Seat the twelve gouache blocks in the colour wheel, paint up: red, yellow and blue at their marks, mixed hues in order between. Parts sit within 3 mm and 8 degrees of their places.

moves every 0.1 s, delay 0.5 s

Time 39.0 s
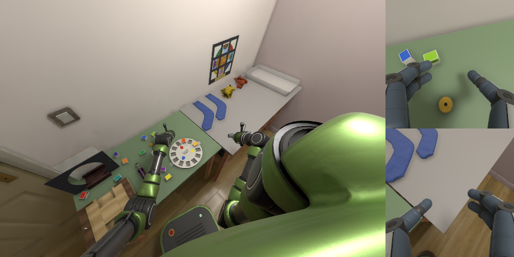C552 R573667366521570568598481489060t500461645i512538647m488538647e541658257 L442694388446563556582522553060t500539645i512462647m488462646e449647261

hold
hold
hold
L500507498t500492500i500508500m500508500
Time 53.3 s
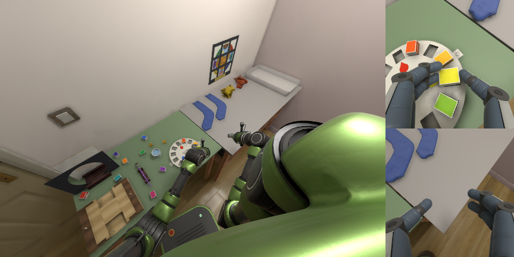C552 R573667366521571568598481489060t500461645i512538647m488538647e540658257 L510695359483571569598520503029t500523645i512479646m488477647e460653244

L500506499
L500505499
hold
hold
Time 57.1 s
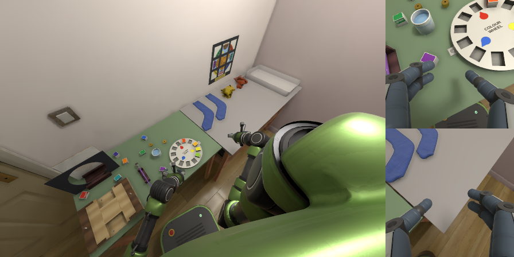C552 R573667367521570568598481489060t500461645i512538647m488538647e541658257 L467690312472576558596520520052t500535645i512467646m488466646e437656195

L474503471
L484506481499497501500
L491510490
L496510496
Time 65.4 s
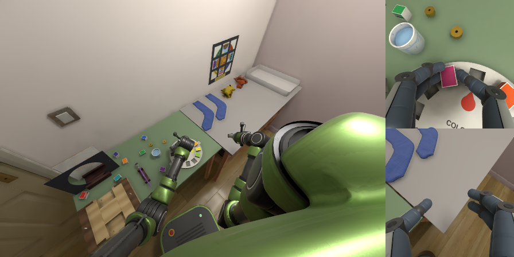C552 R573667366521571568598481489060t500461645i512538647m488538647e540658256 L468699362441579517553522582022t500520645i512483646m488478647e460648258

Lt500500501
Lt500495501
Lt500493501
Lt500496500
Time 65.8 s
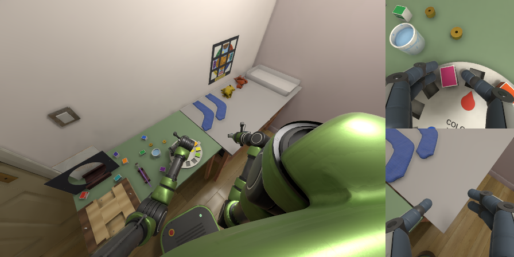C552 R573667366521570568598481489060t500461645i512538647m488538647e540658257 L468698363441579517553522582045t500531645i512470646m488468647e460648258

hold
hold
L499496499
L499492498
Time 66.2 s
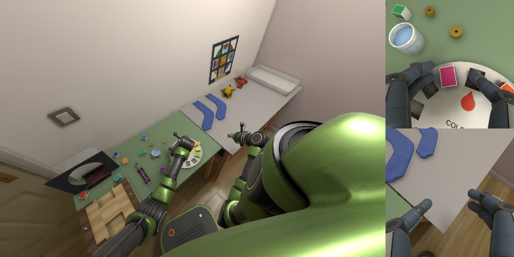C552 R573667366521571568598481489060t500461645i512538647m488538647e540658256 L468699362441579517553522582055t500538646i512467646m488466647e460648258

L494488500
L485487504501500501500
L471489510501500503500
L457492516502500505500
L446495520503500506500
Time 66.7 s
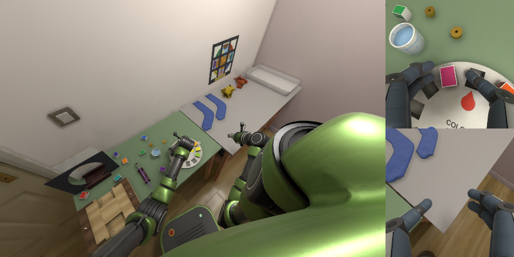C552 R573667366521571568598481489060t500461645i512538647m488538647e540658256 L467698362441579517553522582052t500536646i512466646m488466647e460648257

L440498521503500506500
L438499522503501506500
L438499522503501506500
L439499522503501507500
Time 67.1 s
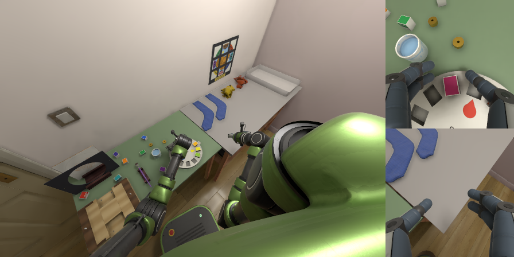C552 R573667366521570568598481489060t500461645i512538647m488538647e540658257 L460695365439577518552523582052t500535646i512466646m488466647e458648258

L439499522503501507500
L440499521503501506500
L441499521503501506500
L448500518503501505500
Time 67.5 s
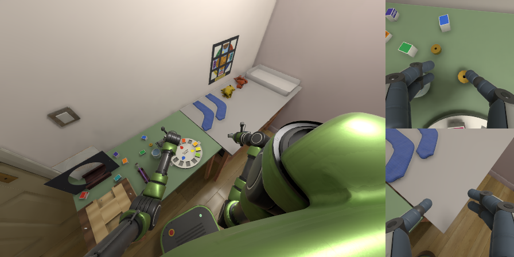C552 R573667366521570568598481489060t500461645i512538647m488538647e541658256 L441694373434572520551524583052t500535646i512466646m488466647e453647262

L459499514503501505500
L473499509
L485498504
hold
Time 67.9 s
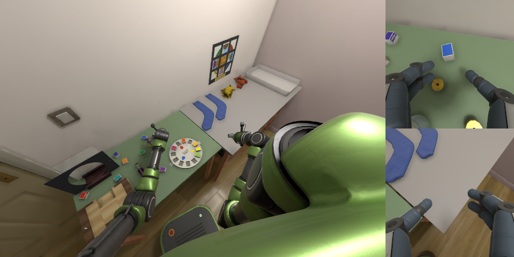C552 R573667366521571568598481489060t500461645i512538647m488538647e541658256 L421694380429567523550525583052t500535646i512466646m488466647e447644267

hold
hold
L500508499t500496500i500504500m500504500
L500515499500499500500t500488500i500512500m500512500
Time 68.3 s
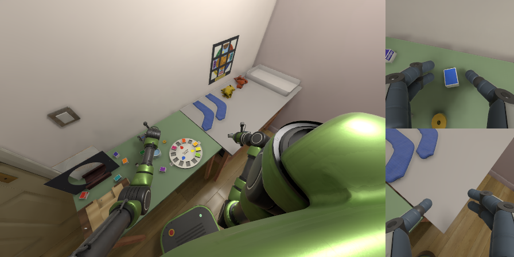C552 R573667366521570568598481489060t500461645i512538647m488538647e541658256 L410694385427563525550525583052t500535646i512466646m488466647e444642270

L500518498t500488500m500512500
L500514499t500488500i500512500m500512500
L500509499t500497499i500502499m500502499
L500504499t500494498i500504499m500505499
Lt500499500i500500501m500501500
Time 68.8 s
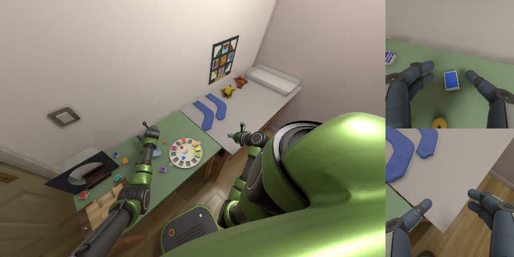C552 R573667366521570568598481489060t500461645i512538647m488538647e541658256 L409695385427563525550525583049t500534646i512468646m488468647e444641271

Lt500496500i500503500m500503500
L500500499t500496499i500503499m500504499
hold
Lt500496499i500503499m500505499
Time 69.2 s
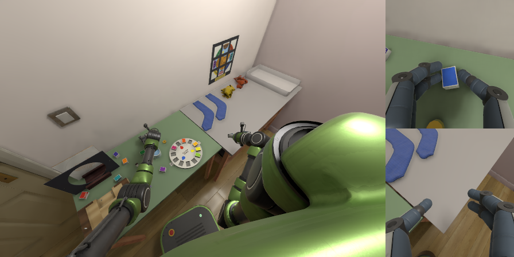C552 R573667366521571568598481489060t500461645i512538647m488538647e541658256 L409700385426563524549525583026t500522645i512479646m488479646e444641272

hold
L500494498
L500485498
L502473496500502500500
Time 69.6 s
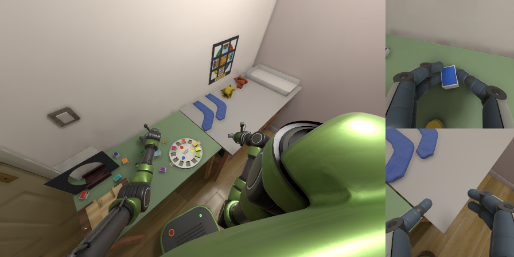C552 R573667366521570568598481489060t500461645i512538647m488538647e541658256 L409700385426563524549525583020t500518644i512482645m488480646e444640272

L507461493500505500500
L517459486500511500500
L528465477500518500500
L539477468500524500500
L546488463500529501500
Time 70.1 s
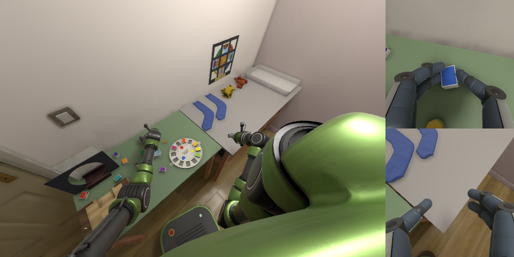C552 R573667366521571568598481489060t500461645i512538647m488538647e541658256 L410698384426563524549525583019t500518645i512484645m488480647e444641271

L550495460500531501500
L551498459500533501500
L552499459500533500500
L552500460500533500500
